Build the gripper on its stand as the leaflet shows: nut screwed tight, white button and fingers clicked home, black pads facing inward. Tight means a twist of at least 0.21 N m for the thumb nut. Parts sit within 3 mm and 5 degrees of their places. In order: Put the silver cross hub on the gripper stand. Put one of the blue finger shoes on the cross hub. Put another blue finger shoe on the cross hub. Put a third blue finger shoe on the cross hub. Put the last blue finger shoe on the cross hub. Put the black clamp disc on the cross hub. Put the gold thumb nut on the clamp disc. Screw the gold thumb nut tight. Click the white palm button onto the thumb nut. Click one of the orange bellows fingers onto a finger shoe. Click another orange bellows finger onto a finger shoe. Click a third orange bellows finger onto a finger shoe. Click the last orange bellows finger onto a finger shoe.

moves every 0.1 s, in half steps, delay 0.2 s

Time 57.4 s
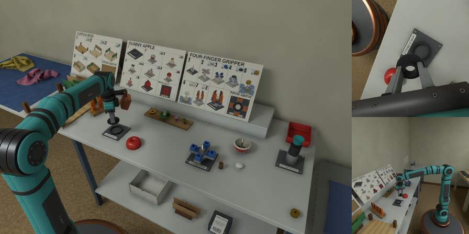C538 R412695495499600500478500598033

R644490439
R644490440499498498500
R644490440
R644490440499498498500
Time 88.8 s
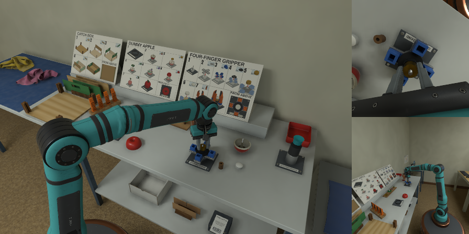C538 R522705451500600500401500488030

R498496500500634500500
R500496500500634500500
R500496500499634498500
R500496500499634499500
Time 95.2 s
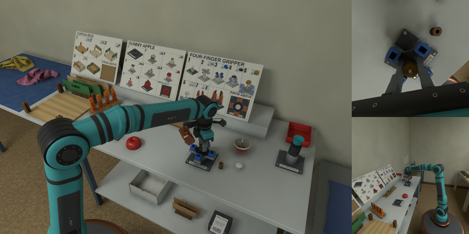C538 R522705451500600500532500405032

R498496499500588500500
R498496500500612500500
R498496500500628500500
R498496498500634498500
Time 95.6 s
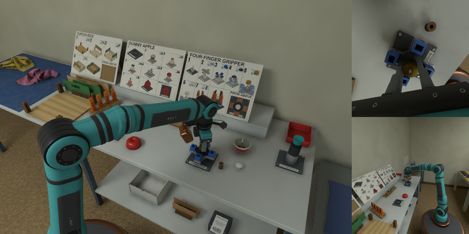C538 R522705451500600500506500400032

R497496499499634498500
R497496499499634498500
R497496500500634500500
R497496500500634500500
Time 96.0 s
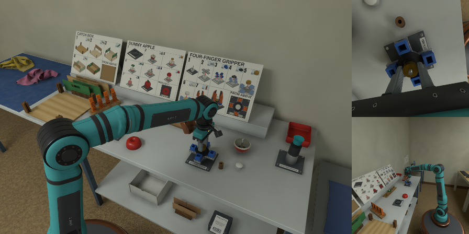C538 R522705451500600500433500426032

R498496499500634500500
R498496500500632500500
R498496500500632500500
R498496500500634500500
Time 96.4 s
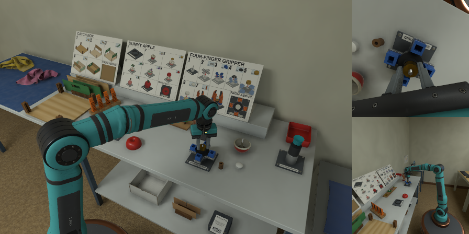C538 R522705451500600500400500499032

R500496500500634500500
R500496500499634498500
R500496500499634499500
R500496500499634497500
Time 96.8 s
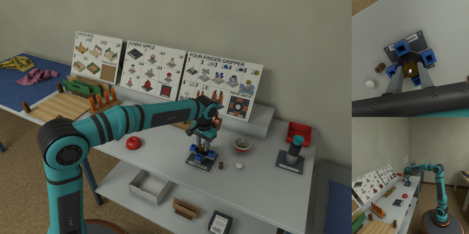C538 R522705451499600500431500572032

R500496500499634497500
R500496500498634498500
R500496500498634498500
R499496498498634499500
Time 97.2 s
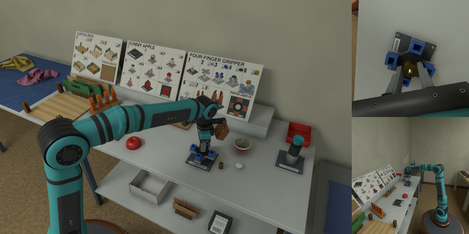C538 R522705451499600500505500600032

R499496498499634498500
R499496498499634498500
R498496499498632499500
R498496499500632500500
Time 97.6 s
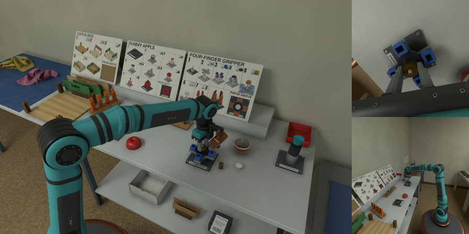C538 R522705451500600500577500564032

R499496498500634500500
R498496498500630500500
R498496498500614500500
R497496499500588500500
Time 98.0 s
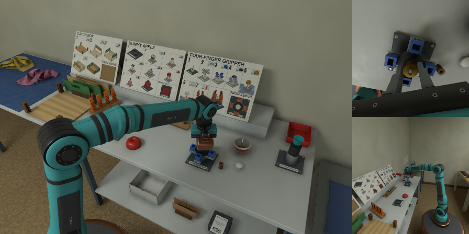C538 R522705451500600500599500488032

R499496498500554500500
hold
hold
hold
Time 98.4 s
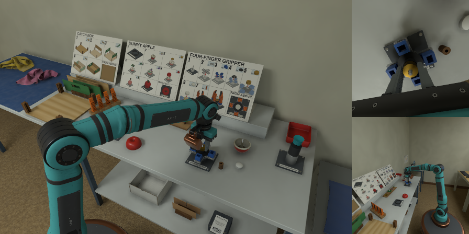C538 R522705451500600500576500435032

R499496499500500500510
hold
hold
hold
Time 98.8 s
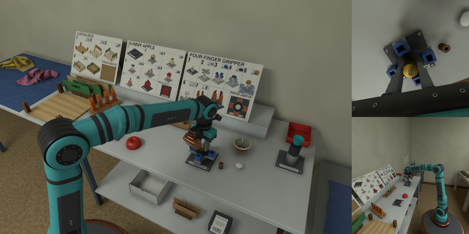C538 R522705451500600500574500433035

R496498498500496500500
R496498498500472500500
R499498499500442500500
R499496498500406500500
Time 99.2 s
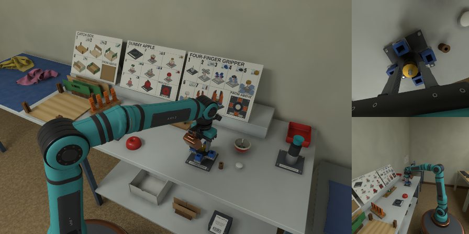C538 R522705451500600500575500434042

R499496498500384500500
R497496499500370500500
R498496499500364500500
R498498498502364500500
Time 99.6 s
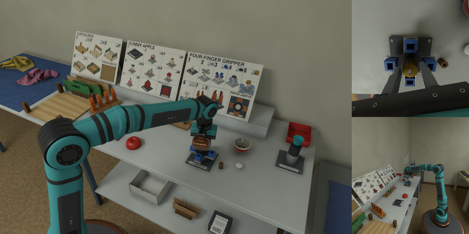C538 R522705451500600500599500485042

R498496498502364500500
R498496499502364501500
R498496499500364500500
R497498500501364499500
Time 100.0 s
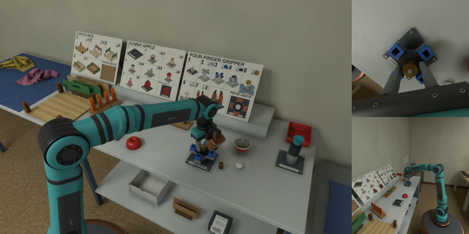C538 R522705451499600500578501563042

R496496498502364499500
R497496497502364499500
R498496498500364500500
R500498498500364500500
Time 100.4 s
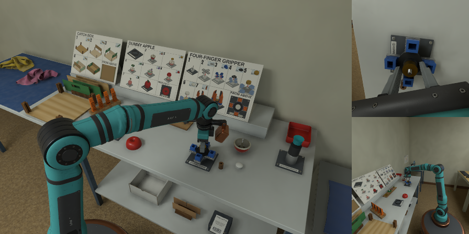C538 R522705451500600500505500600042

R498496499500364500500
R498496499502364501500
R497496497502364501500
R499498498501364502500
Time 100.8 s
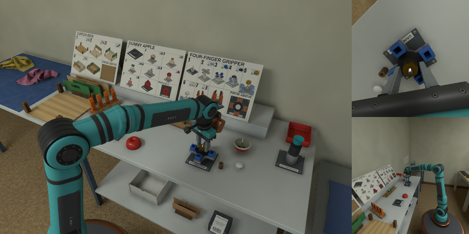C538 R522704451500600499430500571042

R499498498500364500500
R498498499500364500500
R498496498500364500500
R498496498502364500500
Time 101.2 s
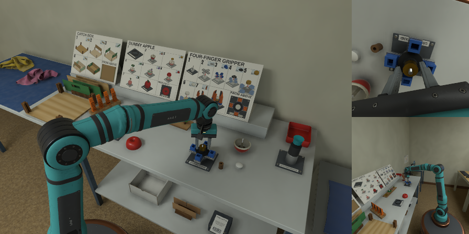C538 R522705451500600500400500496042

R498496499502364501500
R498498499500364500500
R499498499499364501500
R499498498498364501500
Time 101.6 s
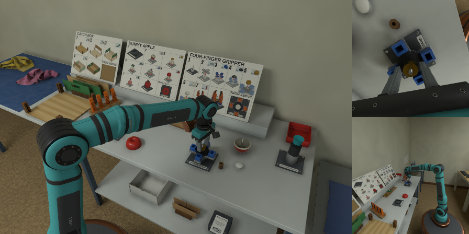C538 R522704451500600500436500423042

R497498499500378500500
R498496498500398500500
R498496498500434500500
R498496498500468500460
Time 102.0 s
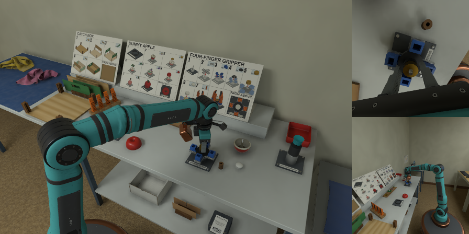C538 R522705451500600500510500401042

R498498499500492500460
R496496499500500500466
hold
hold
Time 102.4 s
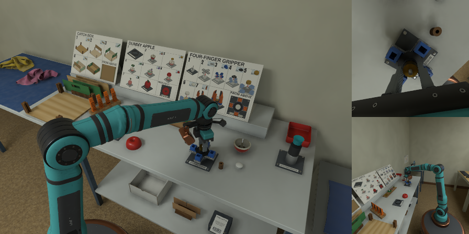C538 R522705451500600500531500405032

hold
R496496499500524500500
R496496499500552500500
R496496499500586500500
R498498500500608500500
R498498500500622500500
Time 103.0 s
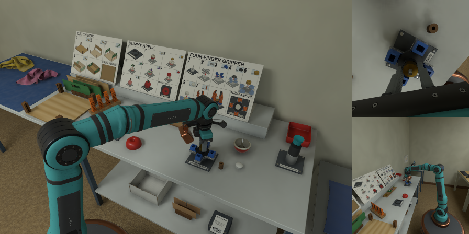C538 R522705451500600500513500401032

R498498498500628500500
R498498499500628500500
R497498499500628500500
R497498500500626500500
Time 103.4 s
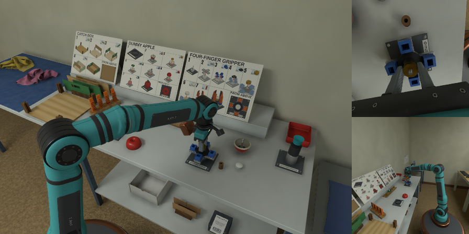C538 R522705451500600500444500417032

R497498500500628500500
R497498501500628500500
R497498501500628500500
R498498500500626500500
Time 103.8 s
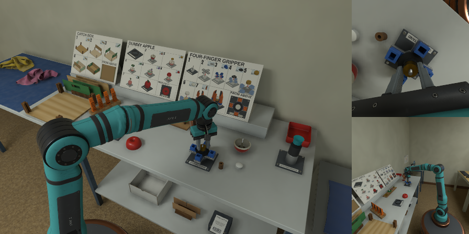C538 R522705451500600500402500480032

R498498500500624500500
R498498501500608500500
R500496500500590500500
R500496500499574498500
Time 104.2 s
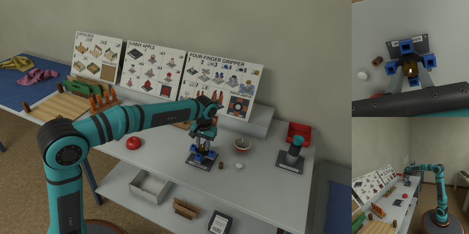C538 R522705451500600500415500553032

R500498500499566499500
R500496500500564497500
R500496500499562497500
R500498500499562497500
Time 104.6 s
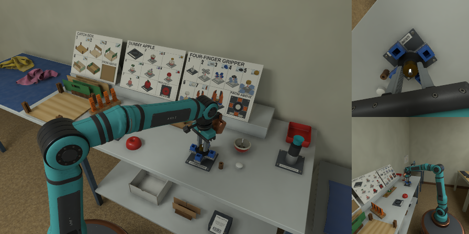C538 R522705451499600500448500585032

R500498500499562497500
R500498500501564498500
R500498500500564498500
R500496500500562500500
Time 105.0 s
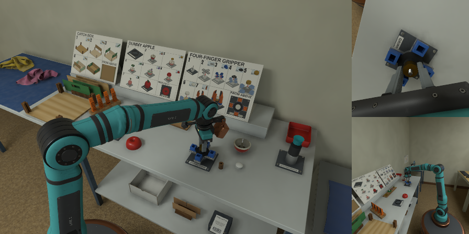C538 R522705451500600500483500599032

R500496500500562500500
R500498500500562498500
R500498500500562498500
R499498498499550498500
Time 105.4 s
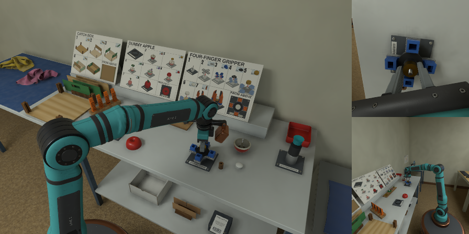C538 R522705451499600500520500598032

R497496499500490500500
hold
hold
hold
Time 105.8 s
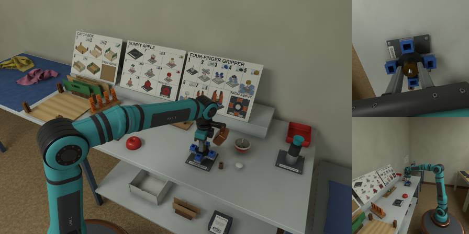C538 R522705451500600500536500593032

hold
R499498498500510500500
R499498498500520500500
R499498498500530500500
R499498498500532500500
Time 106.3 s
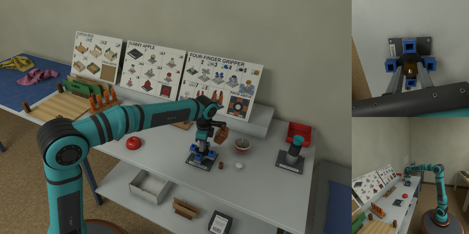C538 R522705451500600500532500595031

R497498499500530500500
R499496498500524500500
hold
hold
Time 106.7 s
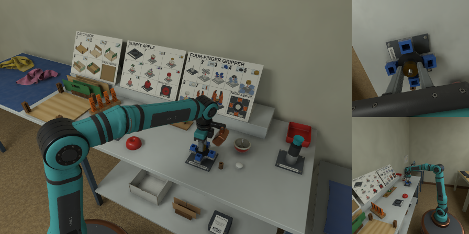C538 R522705451499600500547500588031

hold
R497496499500504500511
hold
hold
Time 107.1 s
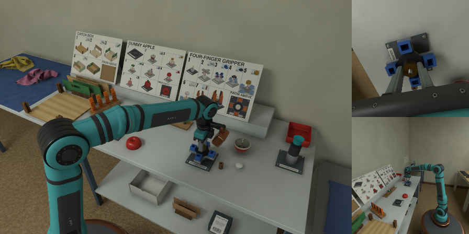C538 R522705451499600500550500587032

hold
R499494498
R499474498500498500500
R507454496500492500500
R537442485500482500500
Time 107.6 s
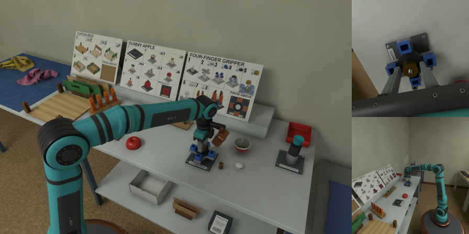C538 R522704451499600500551500586043

R574448471500470500521
R611474461500458500500
R627498455502450499500
R634522453501448497500
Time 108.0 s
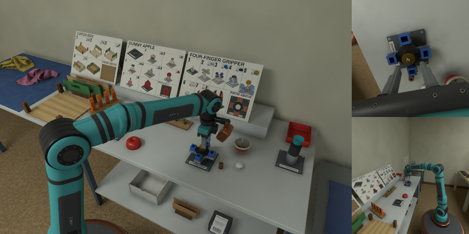C538 R527696449499600500543500590053

R628536454499450498500
R608556462500458498500
R583570470500468498500
R554566478500478498500
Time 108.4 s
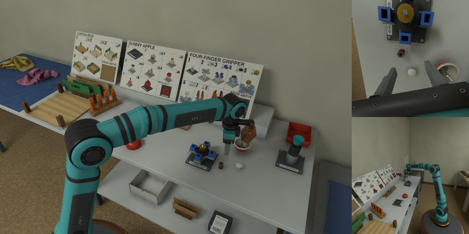C538 R550699442499600500514500599064

R534550485500486498500
R516526492
hold
hold
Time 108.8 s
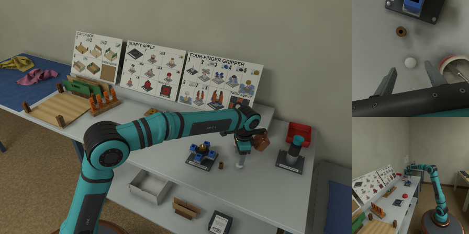C538 R563710437500600500498500600064

hold
R500510500500500500490
R502524500500502498500
R502540500
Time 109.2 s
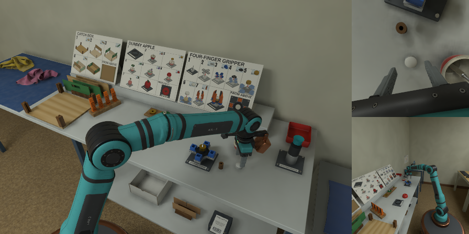C538 R564712437500600500497500600064

R500546500
R498542500
R498532498
R498516498
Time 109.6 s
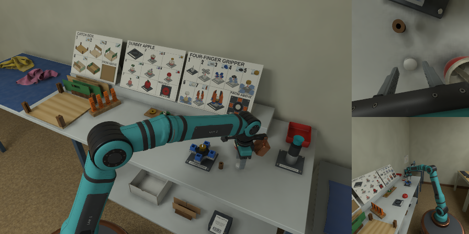C538 R564718437501600500498500600054

hold
hold
hold
R498496500500500500460
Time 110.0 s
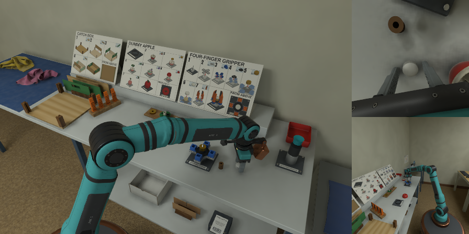C538 R564722437501600500498500600054

R498496500500500500460
R498498498500500500461
R498498498
R498494498
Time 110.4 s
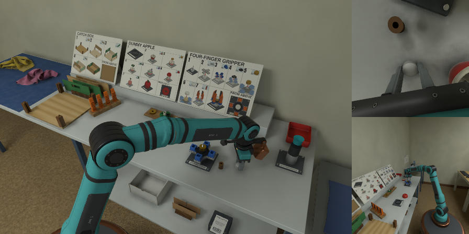C538 R564722437501600500498500600032

R498488498
R498480498
R498474498
R498474500
R498478500
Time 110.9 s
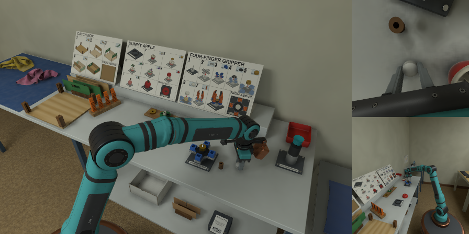C538 R564721437500600500498500600032

R498484500
hold
hold
R498496498
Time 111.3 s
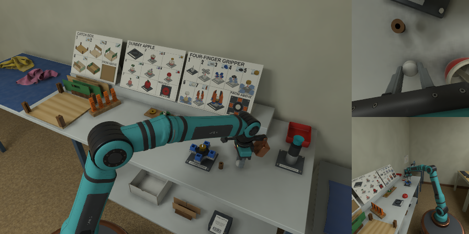C538 R564718437501600500498500600032

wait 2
R486476504
R470454509
R448418517
R429398520
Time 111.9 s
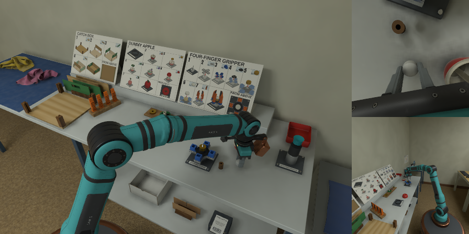C538 R563716438500600500498500600032

R407396528
R389408533
R373430539
R369448541
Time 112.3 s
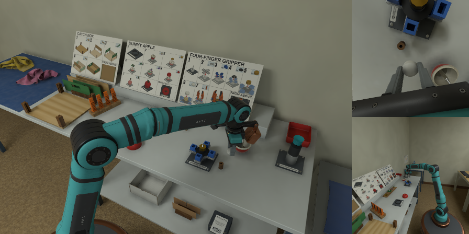C538 R550700442501600500498500600032

R377472537
R393494533
R429518520
R462530511
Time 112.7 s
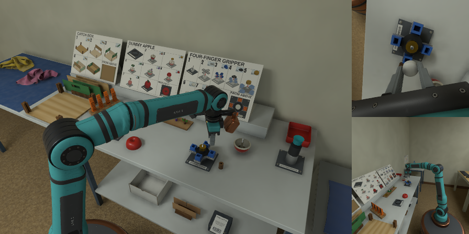C538 R528692449501600500498500600032

R488526502
hold
hold
hold
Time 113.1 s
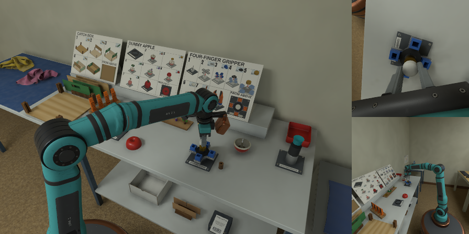C538 R522696451500600500498500600032

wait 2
R498502500
R498506500502500502500
R498508500
R498506498
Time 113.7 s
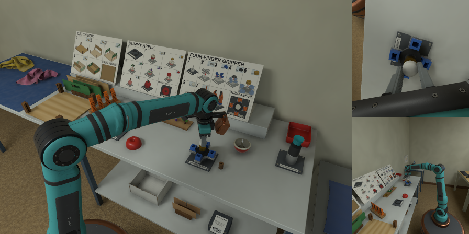C538 R522697451500600500498500600032

R498506498
R498506498
R498506498
R498506498
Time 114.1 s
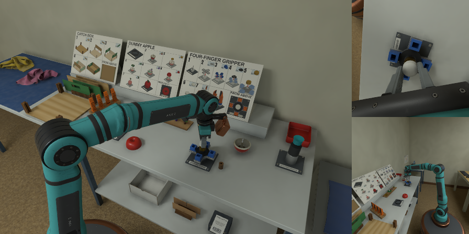C538 R522698451499600501498499600032

R498506498
R498506498
R498506498
R498506498
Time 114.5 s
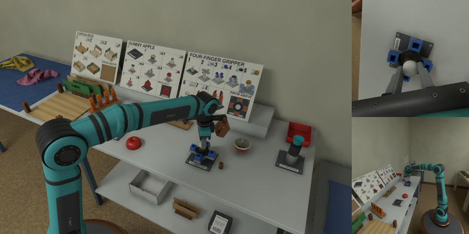C538 R522700451499600501498499600032

R498508498
R498510498
R498510500
R498512500
R498498498500500500500
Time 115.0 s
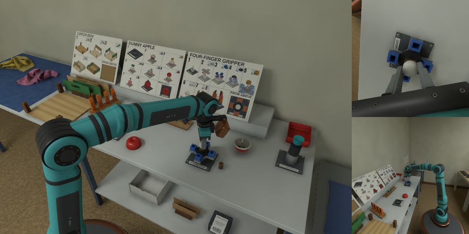C538 R522700451500600501498499600032

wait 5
R498496500
hold
R498494500
hold
hold
R498494498500498500512
hold
R498494498500500500500
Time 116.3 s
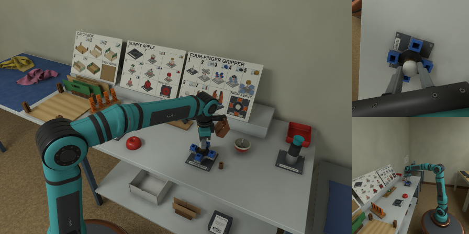C538 R522700451500600500498500600032

hold
R496484500
R494462504
R473446523500504500500
